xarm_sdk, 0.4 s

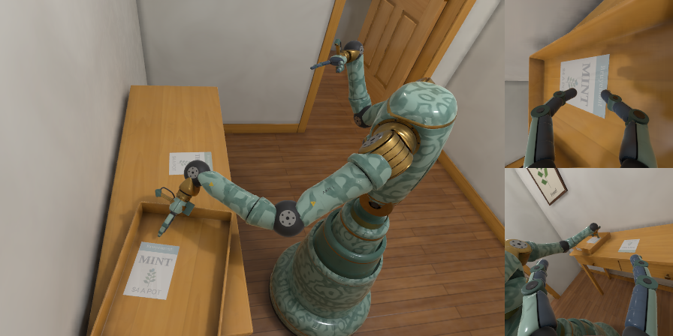R 343 -106 286, 11 99 -7, 92 -13 -36, 83, tips 0 -50 96, 0 49 97. L 407 552 58, 0 75 -67, 39 -61 -69, 25, tips 0 18 96, 0 -18 97. Camera 34 823 779, 33 -61 -72, -80 -58 12
right.set_servo_cartesian([343.5, -105.6, 286.4, -101.2, -68.4, 4.0])
right.set_gripper_position(850)
right.move_thumb(0.0, -49.5, 96.4)
right.move_index(0.0, 49.0, 96.9)
left.set_servo_cartesian([406.6, 551.9, 57.9, -134.1, -17.0, 15.6])
left.set_gripper_position(254)
left.move_thumb(0.0, 18.1, 96.5)
left.move_index(0.0, -17.6, 96.7)

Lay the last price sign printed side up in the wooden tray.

right.set_servo_cartesian([343.6, -105.9, 286.3, -101.1, -68.5, 3.9])
left.set_servo_cartesian([427.2, 516.9, 91.3, -135.2, -14.5, 4.2])
left.set_gripper_position(260)
left.move_thumb(0.0, 18.3, 96.5)
left.move_index(0.0, -18.0, 96.7)
